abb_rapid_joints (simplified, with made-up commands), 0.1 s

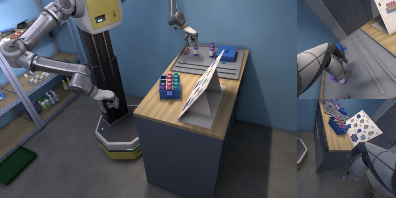R joints 35 71 -55 108 94 -43 -40, 551 -326 981, 0 0 -100, 34 94 0, 31, tips 13 18 134, 16 83 135, 7 47 80, -11 44 71. L joints -10 95 -51 120 -7 -41 120, 380 540 962, 0 0 -100, -89 -46 0, 17, tips 15 -28 134, 17 -74 136, 7 -47 80, -11 -44 71. Torso joints 912. Base. Camera 1369 -678 1700, -63 47 -62, 66 75 -11
T_ROB_R: MoveAbsJ [35.0,71.3,-54.9,107.6,94.4,-43.4,-40.1], v10, fine, tool0;
T_ROB_R: g_MoveTo 31.0;
T_ROB_R: Set_thumb [13.2,18.0,134.1];
T_ROB_R: Set_index [16.4,83.4,135.0];
T_ROB_R: Set_middle [6.9,47.1,79.9];
T_ROB_R: Set_ring [-10.8,43.5,71.0];
T_ROB_L: MoveAbsJ [-10.3,94.9,-51.0,120.2,-7.4,-40.8,120.0], v10, fine, tool0;
T_ROB_L: g_MoveTo 16.8;
T_ROB_L: Set_thumb [14.8,-27.7,133.9];
T_ROB_L: Set_index [16.6,-74.1,135.7];
T_ROB_L: Set_middle [6.7,-47.3,80.1];
T_ROB_L: Set_ring [-10.6,-43.7,71.3];
Set_torso [912.1];
Set_base [0.0,0.0,0.0];

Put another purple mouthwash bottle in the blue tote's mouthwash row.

T_ROB_R: MoveAbsJ [35.0,71.2,-54.9,107.6,94.4,-43.4,-40.0], v10, fine, tool0;
T_ROB_R: Set_thumb [13.0,17.9,134.1];
T_ROB_R: Set_index [16.5,83.4,135.0];
T_ROB_R: Set_middle [6.9,47.2,79.6];
T_ROB_R: Set_ring [-10.8,43.9,70.8];
T_ROB_L: MoveAbsJ [-16.3,97.9,-47.8,114.5,-11.3,-34.6,127.6], v400, fine, tool0;
T_ROB_L: g_MoveTo 17.0;
T_ROB_L: Set_thumb [15.0,-27.7,133.9];
T_ROB_L: Set_index [16.5,-73.7,135.6];
T_ROB_L: Set_middle [6.6,-47.5,80.0];
T_ROB_L: Set_ring [-10.7,-43.8,70.8];
